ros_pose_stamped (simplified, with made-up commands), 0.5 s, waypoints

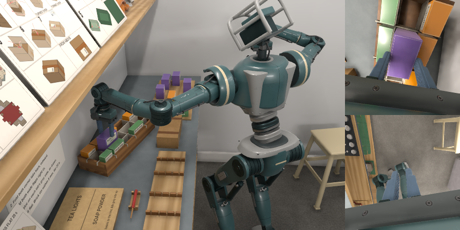R 369 -274 250, 1 -1 -100, -27 -96 1, 15. L 199 699 142, 0 0 -100, 76 65 0, 49. Base. Camera -1084 934 943, 80 -35 -49, -42 -91 -3
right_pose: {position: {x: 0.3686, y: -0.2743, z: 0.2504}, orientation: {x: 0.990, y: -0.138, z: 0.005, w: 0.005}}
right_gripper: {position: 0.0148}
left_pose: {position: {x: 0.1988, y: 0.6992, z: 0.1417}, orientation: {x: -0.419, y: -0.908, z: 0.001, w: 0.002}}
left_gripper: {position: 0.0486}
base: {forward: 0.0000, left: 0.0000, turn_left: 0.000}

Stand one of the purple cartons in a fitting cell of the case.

right_pose: {position: {x: 0.3686, y: -0.2745, z: 0.2504}, orientation: {x: 0.990, y: -0.138, z: 0.005, w: 0.005}}
left_pose: {position: {x: 0.1993, y: 0.6984, z: 0.1146}, orientation: {x: -0.419, y: -0.908, z: 0.000, w: 0.002}}
left_gripper: {position: 0.0397}
